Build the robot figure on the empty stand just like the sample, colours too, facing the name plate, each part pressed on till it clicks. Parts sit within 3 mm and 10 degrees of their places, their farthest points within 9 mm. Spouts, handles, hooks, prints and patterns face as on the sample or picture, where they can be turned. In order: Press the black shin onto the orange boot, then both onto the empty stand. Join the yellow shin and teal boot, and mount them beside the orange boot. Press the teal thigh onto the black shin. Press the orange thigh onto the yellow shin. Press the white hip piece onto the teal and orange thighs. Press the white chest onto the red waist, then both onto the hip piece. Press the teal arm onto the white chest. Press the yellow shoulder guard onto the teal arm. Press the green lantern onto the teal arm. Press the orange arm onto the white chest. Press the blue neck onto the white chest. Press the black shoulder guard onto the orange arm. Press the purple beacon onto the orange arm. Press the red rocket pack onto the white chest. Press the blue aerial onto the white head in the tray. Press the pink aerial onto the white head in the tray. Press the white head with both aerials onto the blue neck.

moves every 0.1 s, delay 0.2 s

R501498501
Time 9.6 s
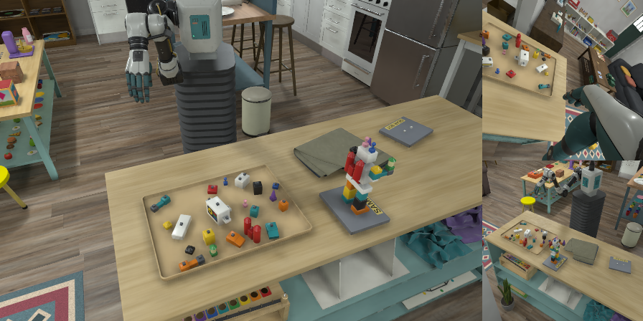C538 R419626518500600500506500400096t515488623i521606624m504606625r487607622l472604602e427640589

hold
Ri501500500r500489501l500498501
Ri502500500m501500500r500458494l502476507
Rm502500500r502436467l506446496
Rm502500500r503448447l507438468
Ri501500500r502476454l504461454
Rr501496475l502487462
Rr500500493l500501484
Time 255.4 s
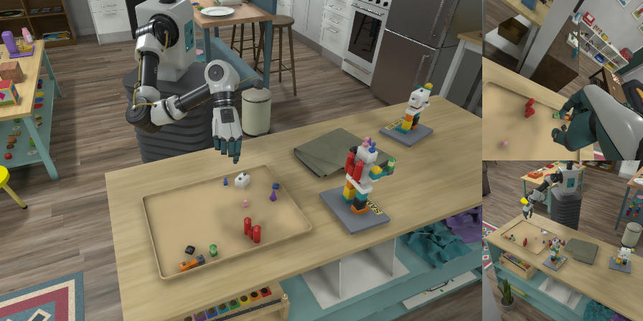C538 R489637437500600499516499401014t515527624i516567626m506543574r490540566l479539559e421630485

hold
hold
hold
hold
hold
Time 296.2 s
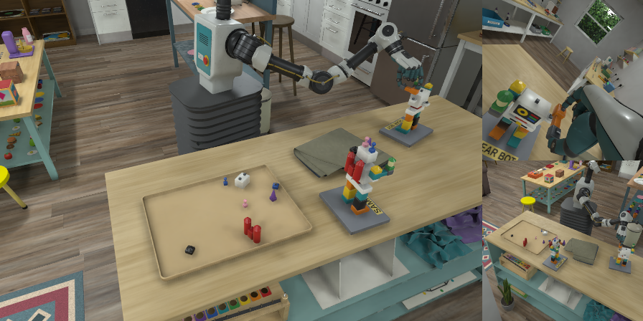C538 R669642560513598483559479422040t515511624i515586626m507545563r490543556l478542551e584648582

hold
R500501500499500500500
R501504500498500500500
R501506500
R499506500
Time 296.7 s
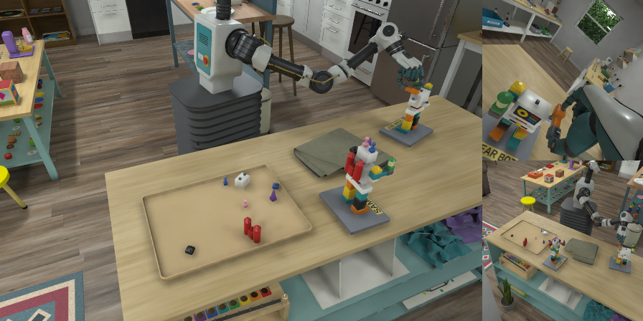C538 R670643559513598482559478422040t515511624i515586626m507545563r490543556l478542551e584648583

R498506500
R498505500
R498503500
R498503500
R499503500
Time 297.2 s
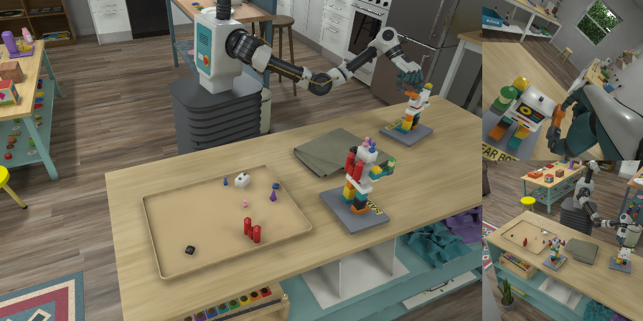C538 R670647559513597482559478422040t515511624i515586626m507545563r490543556l478542551e583650582

R499503501
R498502501
hold
hold
R499498500
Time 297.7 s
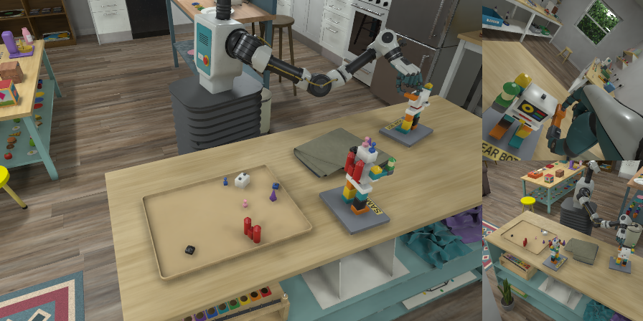C538 R670649559513597482559478422040t515511624i515586626m507545563r490543556l478542551e582651582

hold
R499501500
R499505500
R498509501
R499512501t500517498
R499514501
R500514500
R500514500
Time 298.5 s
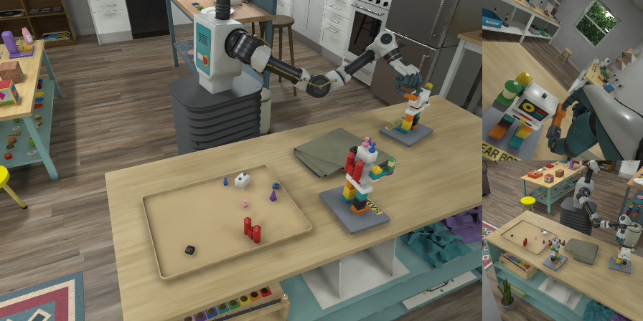C538 R670650559515597481558476422039t514512624i514588625m507545563r490543556l478542551e581653581

R501514500501500502500
hold
hold
R501507500
R501502500
R500498500
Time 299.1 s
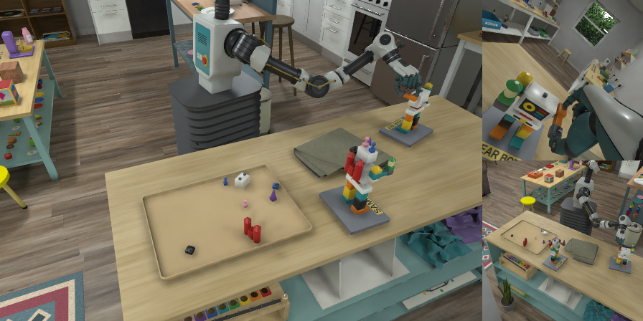C538 R670650559515597481558475422039t514513624i514588625m507545563r490543556l478542551e581653581

R499495500
R499495500
R498495501t502518498
R498495501
hold
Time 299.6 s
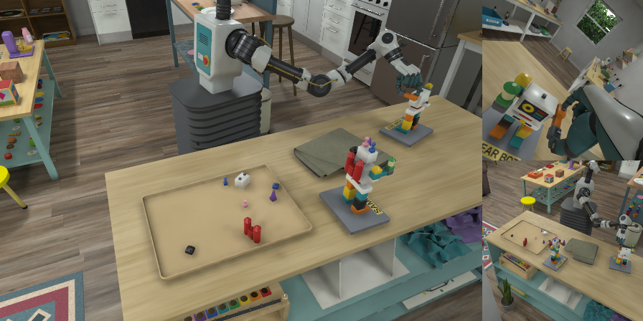C538 R670649559513598482558478422040t514511624i515586626m507545563r490543556l478542551e582651582

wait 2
Rt500510500i500491500
Rt499500500i499500500
Rt500498500i500502500
Rt500496500i500504500
Rt500491500i500507500m500499503r500499502l500499501
Ri500506500m500500506r500498506l501498505
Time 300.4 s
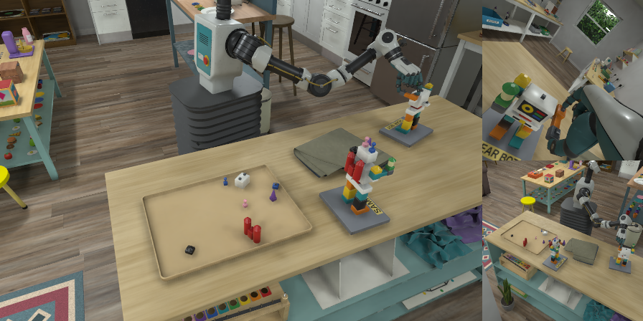C538 R670649559513597482558477422045t515507624i515589626m507545563r490543556l478542551e582651582

Rt500495500i500502500m500498507r500498506l500499504
Rm500500506r500498504l501498504
Rm500500505r500500504l500499504
Rr500500504l501499504
R498493500m499500503l500501503
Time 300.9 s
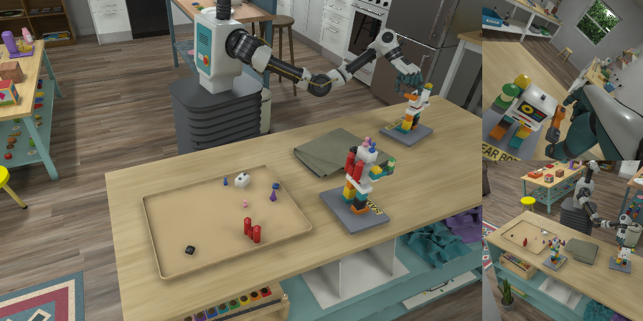C538 R670649559513597482558478422052t515501624i515593626m507543571r490540562l479539556e582651582

R498485501r500500502l500500502
R499474501m500500501l500500501
R499465501
R499455501
R499448501
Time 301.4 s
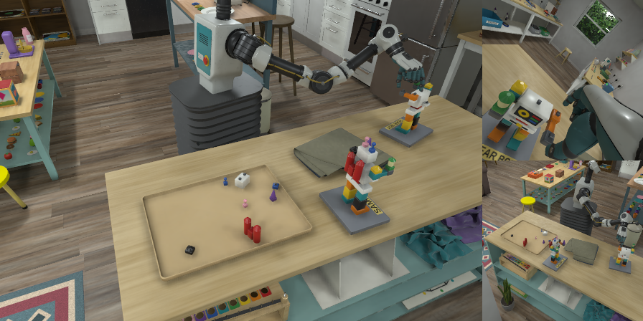C538 R670640559513597482558478422052t515501624i515593626m506544574r490540566l478539559e585646584

R499452498501500500500
R499466493502501500500
R500493488504501500500
R500522484505501500500
R498544483505500500500
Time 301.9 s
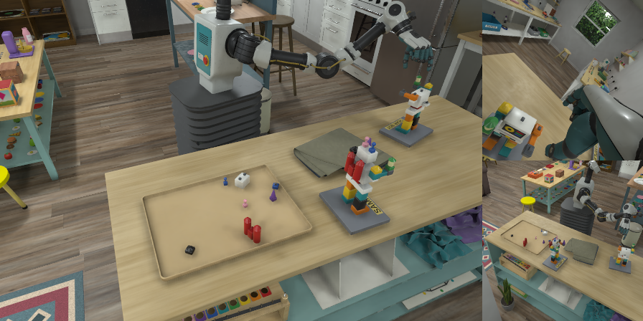C538 R671623557513598485558480421052t515501624i515593626m506544574r490540566l478539559e589632587

R495551483505500500500
R492550485504500501500
R488548486504499502500
R485549488504498503500
R481548489504498503500
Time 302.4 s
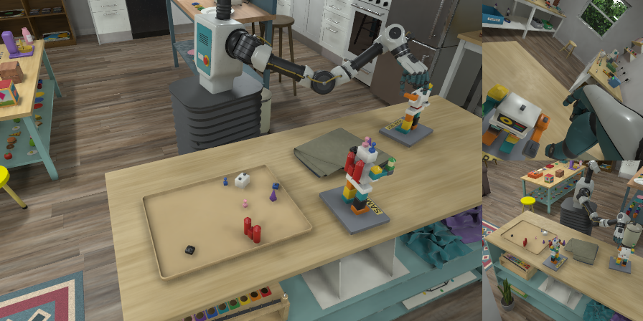C538 R669648549511599492558487420052t515501624i515593626m506544574r490540566l478539559e582648571

R479546492503498504500
R478541494503497505500
R479534497503497505500
R480529499502497505500
R484520500501498504500
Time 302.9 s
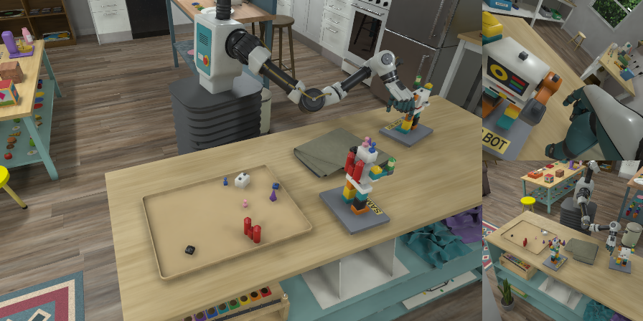C538 R659671546504600498562496422052t515501624i515593626m506544574r490540566l478539559e569658553

R491509500501499503500
hold
hold
hold
hold
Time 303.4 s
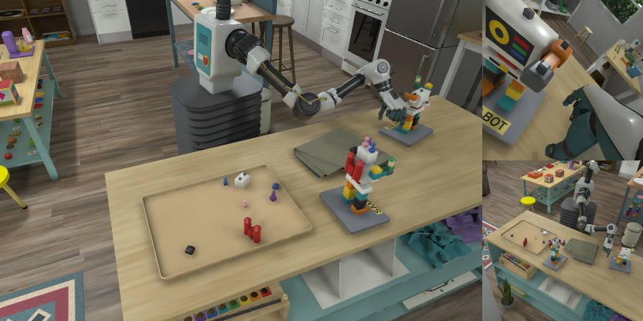C538 R655676546500600500564500423052t515501624i515593626m506544574r490540566l478539559e565659548

B498502494
B495506482
B492511470
B489515458
B486518448
B484522439
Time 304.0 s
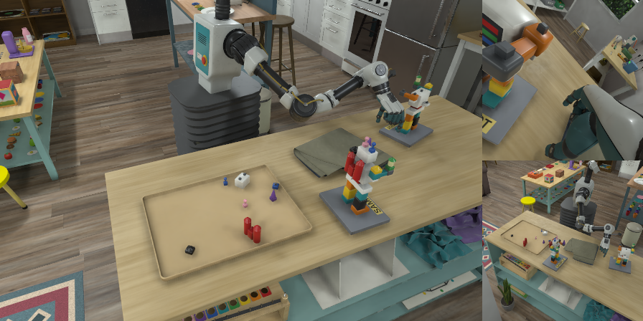C538 R646677536500600500559500419052t515501624i515593626m506544574r490540566l478539559e554659543

B483524432
B481526427
B480527425
B480528423
B481527425
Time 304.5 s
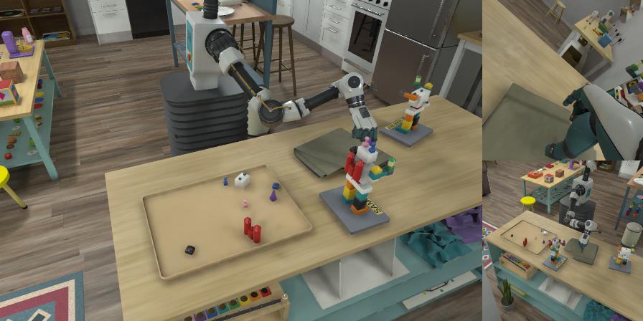C538 R605676503500600500537500407052t515501624i515593626m506544574r490540566l478539559e516659533

B482525429
B484523434
B485521441
B487518450
B490513461
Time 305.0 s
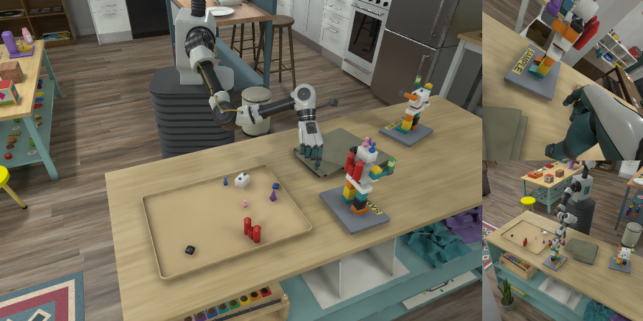C538 R549676480500600500509500400052t515501624i515593626m506544574r490540566l478539559e477659533

B493509473
B496505486
hold
hold
hold
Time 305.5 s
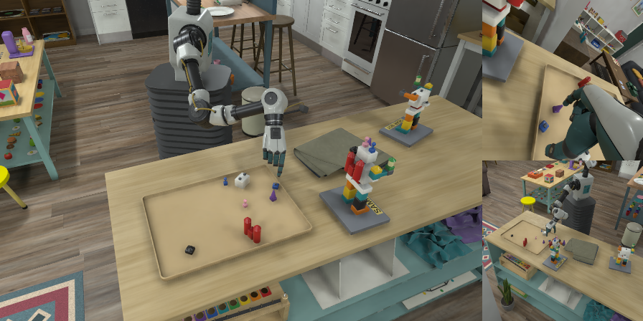C538 R531676476500600500500500400052t515501624i515593626m506544574r490540566l478539559e464659535

hold
hold
hold
hold
hold
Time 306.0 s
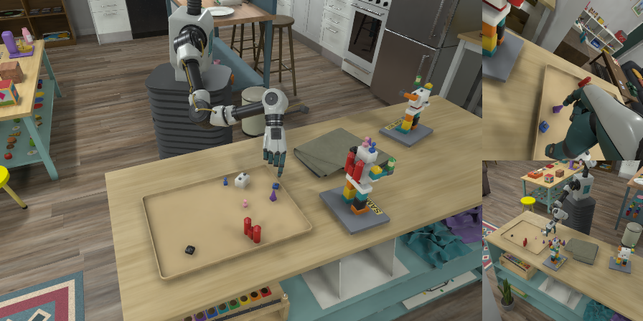C538 R532676476500600500500500400052t515501624i515593626m506544574r490540566l478539559e464659535

R498505498t500512500i500490500
R496512496
R494521495t500511500i500490500
R495525496t500510500i500490500
R497523498t500510500i500489500
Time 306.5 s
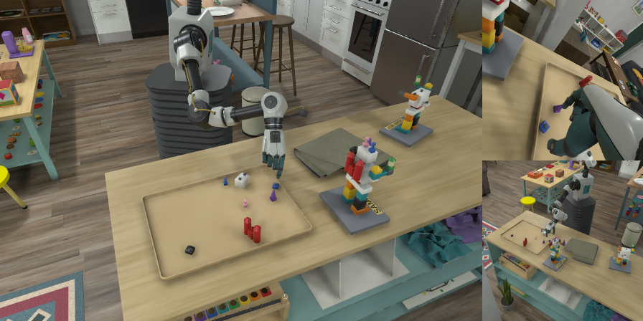C538 R531683474500600500500500400035t515512625i515582626m506544574r490540566l478539559e462660535

R498517500t500509500i500489500
R499508501t500502500
R499502501500501500500t500503500
Rt500501499i500497499
Rt500508499i501492498m500500498r500500499l501500499
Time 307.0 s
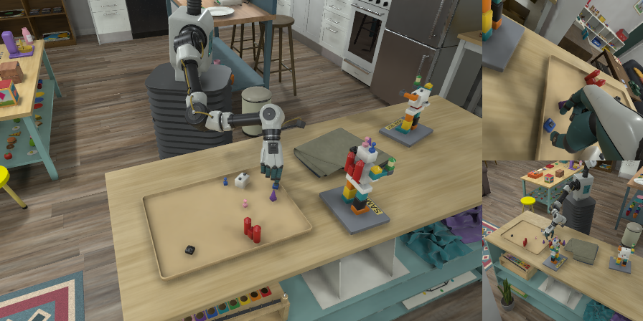C538 R530690473500600500500500400021t515521625i515570626m507544574r490540566l478539559e461662536

Rt500502500i500500499m499500500r500500501l501500500
R499502502i500502500
R499509502500501500500m500500501r500500501
R499515502
R499517501499502499500
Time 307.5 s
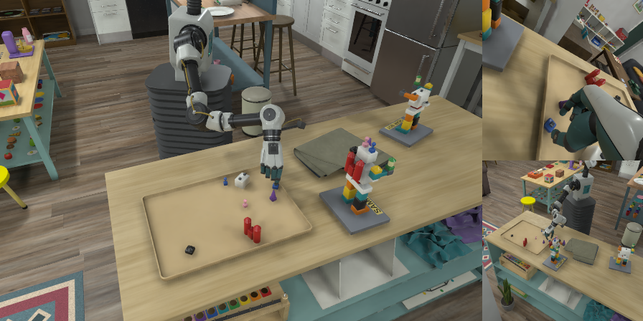C538 R530692474500600500499500400017t515524624i515569625m506544574r490540566l479539559e461663537

R499512501
hold
R499499501500500500500
R499498501
hold
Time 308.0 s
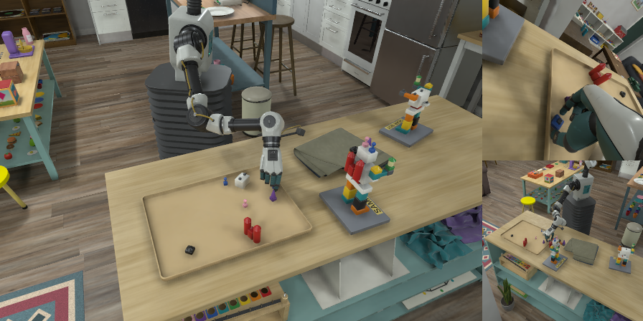C538 R530697474500600500497500400017t515524624i515569625m506544574r490540566l479539559e461665539

Rt500506500i500497500
hold
Rt500506500i500497500
Rt500505500i500497500
Rt500504500i500497500
Rt500502500i500499500
Rt500505498i500496499r500500499
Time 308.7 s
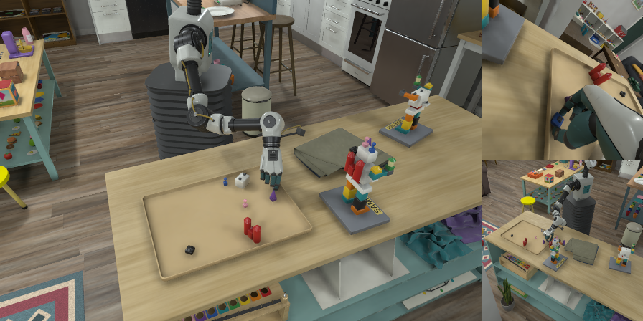C538 R530697474500600500497500400009t515531625i515566625m506544574r490540566l479539559e461665539

Rt501510497i501491498m500500497r500500497l500500498
Rt502514495i502486496l500500497
Rm500500497r500500497l501500497
Ri502486496m500500497r500500497l501500497
Rt501512496m500500497r500500497
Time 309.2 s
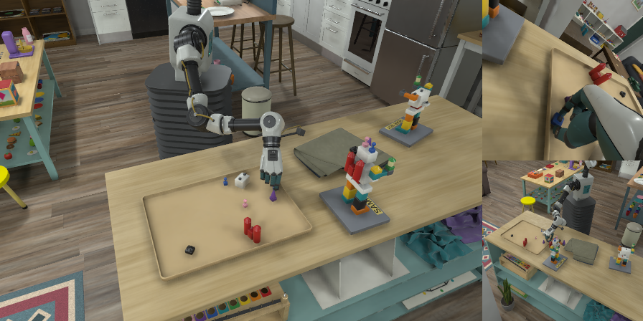C538 R530697473500600500497500400006t515533624i516565625m507544572r490540564l479539557e461665539

Rm500500497r500500497l500500498
Rm500500497r500500497l500500498
hold
Rm500500497r500501497l500501498
hold
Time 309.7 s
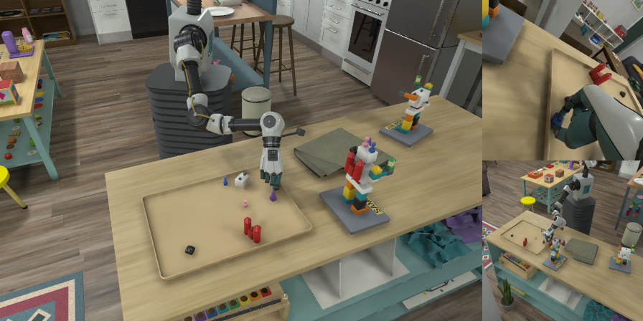C538 R530697473500600500497500400006t515533624i516565625m507544566r490540559l479539553e461665539

Rm500500497
R499493501
R499484501m500501498r499501499l500501499
R500472501
R502461500499500500500
R507452498r500501499l500501499
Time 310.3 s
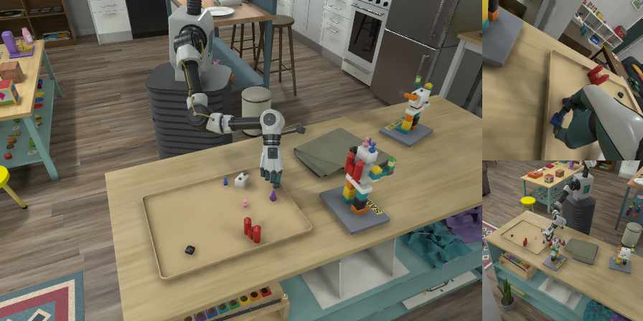C538 R530692473500600500497500400007t515533624i516565625m507545563r490541557l478541552e461664537

R513446496498499499500
R517444496499498499500
R517442496499497500500
R515441498499497500500
R513441501499497500500
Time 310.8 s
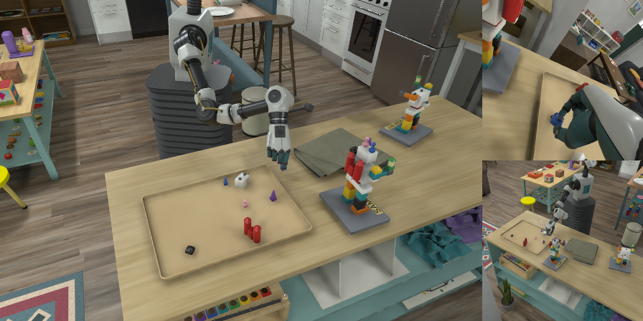C538 R537666471501600498499498400007t515533624i516565625m507545563r490542556l478542551e476655537

R511443503499497500500
R509446504500496500500
R506453506500496500500
R504460506500497500500
R502471505500498500500
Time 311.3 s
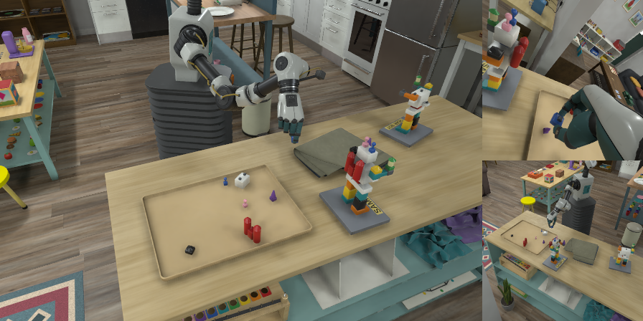C538 R543640472501600498506498400007t515533624i516565625m507545563r490542556l478542551e493641540

R500485503t503513497r500501500
hold
hold
hold
hold
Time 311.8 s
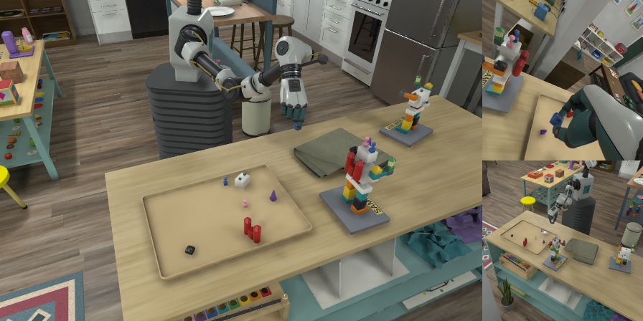C538 R543633473501600498507498400007t516533624i516565625m507545563r490543556l478542551e497636541

B504500505
B510500513
B518501522
B525501531
B532501539
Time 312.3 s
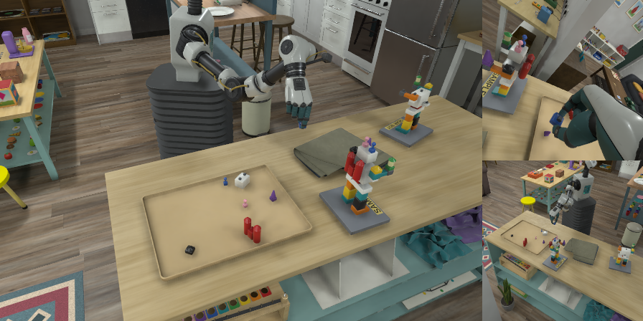C538 R556632477502600498512498401007t516533624i516565625m507545563r490543556l478542551e505636543

B537502546
B541503551
B543503555
Rt501513496 B545503557
B546503558
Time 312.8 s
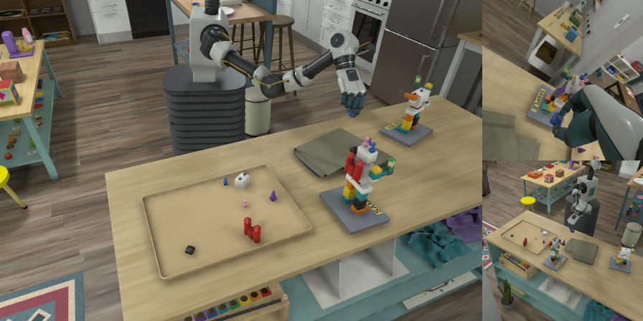C538 R603633497501600498528498404007t516533624i516565625m507545563r490543556l478542551e543636555

B546503558
B543503555
B541503552
B537502546
B531501539
